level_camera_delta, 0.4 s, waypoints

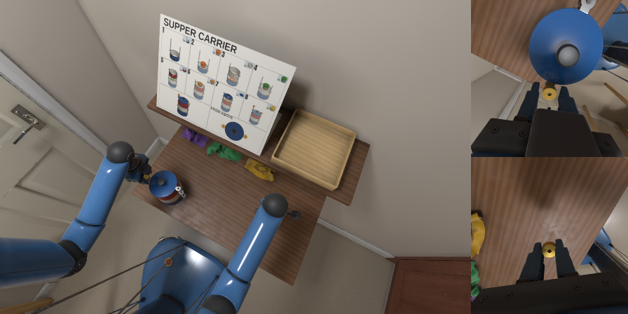R 127 890 135, 0 100 0, 4 0 -100, 23. L -337 860 287, 0 100 0, -15 0 -99, 36. Base. Camera 1037, 2 92 40, 100 -2 0

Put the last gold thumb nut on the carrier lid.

R500500500500500500494 L500500500500444500500 B500500500
